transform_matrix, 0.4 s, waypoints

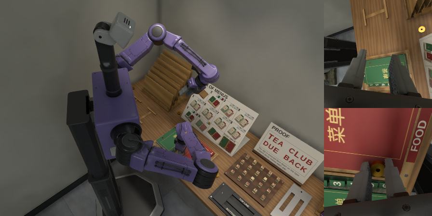R 357 -70 54, 0 0 -100, -70 -71 0, 24. L 428 152 300, -50 32 -81, 87 10 -49, 38. Base. Camera 67 -757 1177, 17 68 -72, 97 -24 0
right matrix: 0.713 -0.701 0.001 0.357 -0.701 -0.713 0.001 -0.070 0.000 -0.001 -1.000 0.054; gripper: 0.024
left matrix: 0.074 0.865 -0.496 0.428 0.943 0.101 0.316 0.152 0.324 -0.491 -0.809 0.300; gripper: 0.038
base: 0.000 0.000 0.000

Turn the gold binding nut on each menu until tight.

right matrix: 0.713 -0.701 0.000 0.357 -0.701 -0.713 0.001 -0.070 0.000 -0.001 -1.000 0.052; gripper: 0.016
left matrix: 0.301 0.939 -0.169 0.401 0.952 -0.285 0.114 0.141 0.059 -0.195 -0.979 0.169
